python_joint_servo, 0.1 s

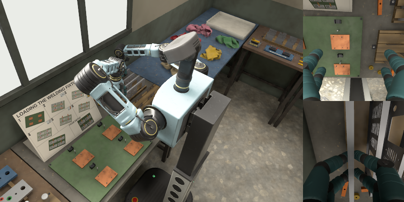R joints 82 27 -99 50 -87 76 22, 611 -247 80, 0 0 -100, -100 -2 0, 0, tips 19 -6 130, 19 6 131, -19 6 131, -19 -6 131. L joints 131 16 -125 109 -55 62 -18, 398 34 227, 0 0 -100, 1 -100 0, 105, tips 19 61 131, 19 -60 131, -19 -60 131, -19 61 131. Torso joints 766. Base. Camera -224 728 1139, 35 -62 -70, -81 -58 10
right.servo_j([1.439, 0.473, -1.728, 0.872, -1.526, 1.322, 0.387])
right.gripper.move(0.000)
right.move_thumb(0.019, -0.006, 0.130)
right.move_index(0.019, 0.006, 0.131)
right.move_middle(-0.019, 0.006, 0.131)
right.move_ring(-0.019, -0.006, 0.131)
left.servo_j([2.294, 0.276, -2.179, 1.902, -0.958, 1.078, -0.312])
left.gripper.move(0.105)
left.move_thumb(0.019, 0.061, 0.131)
left.move_index(0.019, -0.060, 0.131)
left.move_middle(-0.019, -0.060, 0.131)
left.move_ring(-0.019, 0.061, 0.131)
torso.move(0.766)
base.move(0.000, 0.000, 0.000)

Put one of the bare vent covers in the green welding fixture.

right.servo_j([1.556, 0.520, -1.696, 0.952, -1.493, 1.456, 0.419])
right.move_thumb(0.019, 0.008, 0.123)
right.move_index(0.019, -0.016, 0.117)
right.move_middle(-0.019, -0.016, 0.118)
right.move_ring(-0.019, 0.016, 0.117)
left.servo_j([2.252, 0.174, -2.149, 1.824, -0.948, 1.071, -0.276])
left.move_index(0.019, -0.061, 0.131)
left.move_middle(-0.019, -0.061, 0.131)
